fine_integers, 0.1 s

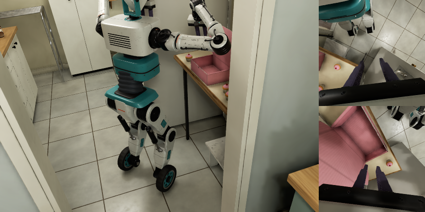R 335 -305 1090, 43 10 -90, -22 98 1, 29. L 348 132 1119, 0 0 -100, 0 100 0, 55. Base. Camera -1061 -1085 1679, 63 54 -56, 60 -80 -9
33477,-30521,109043,-2913,26757,797,2946,34790,13232,111925,-4,-31391,74,5535,0,0,0

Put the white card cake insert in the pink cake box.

31271,-35838,110146,-3136,26809,689,2946,34804,13243,111923,0,-31396,47,5535,-7,8,2
